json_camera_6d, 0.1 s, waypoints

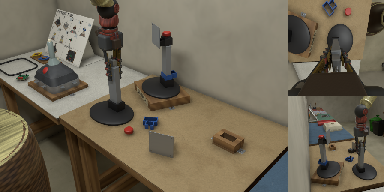R -128 -88 1292, 3 88 48, -72 35 -60, 25. Camera 717, -3 -88 -48
{"arm": {"position": [-0.128, -0.088, 1.292], "rotation": [0.695, 0.329, -0.639, -0.719, 0.350, -0.601], "gripper": 0.025}}

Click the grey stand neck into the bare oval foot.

{"arm": {"position": [-0.128, -0.083, 1.294], "rotation": [0.695, 0.325, -0.642, -0.718, 0.363, -0.594], "gripper": 0.012}}
